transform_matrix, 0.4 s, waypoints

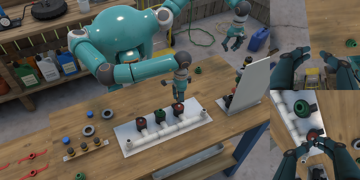R 476 112 964, -1 1 -100, -97 26 1, 8, tips 0 -12 146, 12 12 146, -12 14 147. L 282 553 969, 0 -1 -100, -13 -99 1, 24, tips 0 21 145, 12 -20 146, -12 -20 146. Base. Camera 1012 -249 1725, -65 19 -73, 37 93 -9
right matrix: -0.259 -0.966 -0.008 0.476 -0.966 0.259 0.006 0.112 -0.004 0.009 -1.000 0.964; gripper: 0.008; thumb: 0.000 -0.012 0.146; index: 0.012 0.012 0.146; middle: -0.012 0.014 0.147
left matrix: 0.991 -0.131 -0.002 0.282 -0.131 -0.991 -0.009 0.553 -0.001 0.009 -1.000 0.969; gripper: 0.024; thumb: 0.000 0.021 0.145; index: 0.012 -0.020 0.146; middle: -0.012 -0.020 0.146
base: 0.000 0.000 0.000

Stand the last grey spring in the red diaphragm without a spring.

right matrix: -0.259 -0.966 0.006 0.485 -0.966 0.259 0.005 0.113 -0.007 -0.004 -1.000 0.950; gripper: 0.000; thumb: 0.000 -0.003 0.142; index: 0.012 0.006 0.144; middle: -0.012 0.004 0.144
left matrix: 0.991 -0.131 -0.002 0.282 -0.131 -0.991 -0.009 0.552 0.000 0.009 -1.000 0.969; index: 0.012 -0.021 0.146; middle: -0.012 -0.021 0.146
